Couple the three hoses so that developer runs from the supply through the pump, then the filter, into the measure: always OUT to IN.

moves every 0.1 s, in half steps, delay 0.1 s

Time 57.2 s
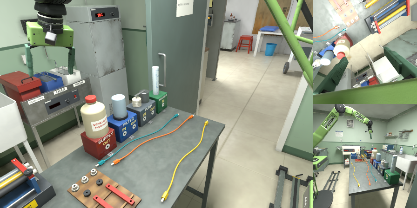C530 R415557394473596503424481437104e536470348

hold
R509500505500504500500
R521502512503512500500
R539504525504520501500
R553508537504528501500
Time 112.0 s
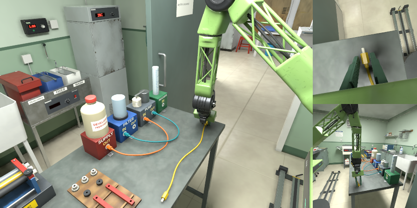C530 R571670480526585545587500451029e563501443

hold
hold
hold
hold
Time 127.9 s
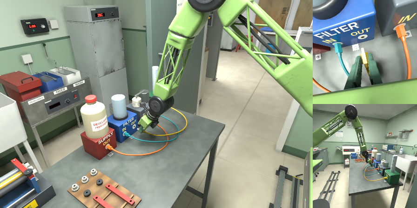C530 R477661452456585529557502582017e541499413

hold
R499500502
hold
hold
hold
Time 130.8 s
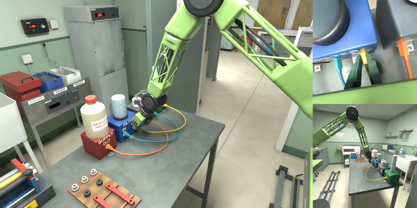C530 R469661460456585529557502582017e540503416

hold
R501500498500500500500
hold
R505490497
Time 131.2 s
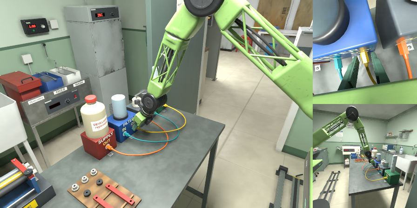C530 R469661459456585529558502582033e540503416

R511474493
R521452486
R533434478
R546422470500500500540
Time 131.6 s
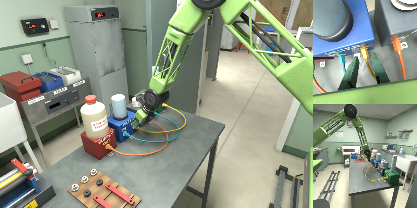C530 R473654457456585529558502582033e543498414

R554422464500500500540
R557428461500500500540
R557432461500500500540
R549446467498500499540
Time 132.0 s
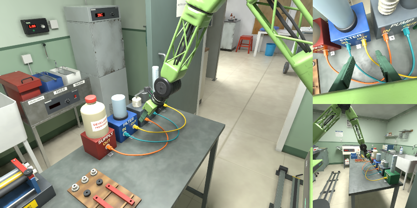C530 R484637449456585529558502582064e556482406

R534462476498500499533
R520478488
hold
hold
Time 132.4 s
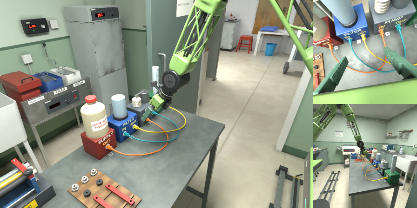C530 R491630445456585529558502582104e565473400

hold
hold
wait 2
R501500498
hold
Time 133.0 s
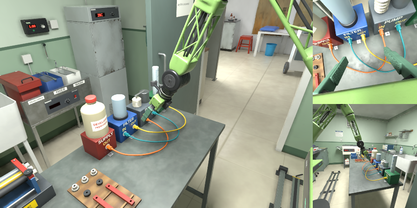C530 R491630445456585528558502582104e565473400

hold
hold
hold
hold
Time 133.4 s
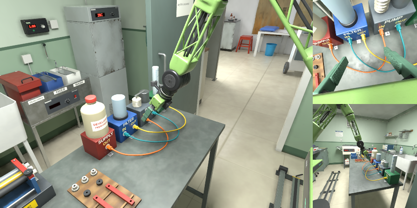C530 R491630445456585528558502582104e565473400

hold
hold
hold
hold
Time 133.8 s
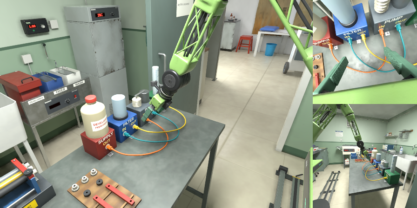C530 R491630445456585528558502582104e565473400

done
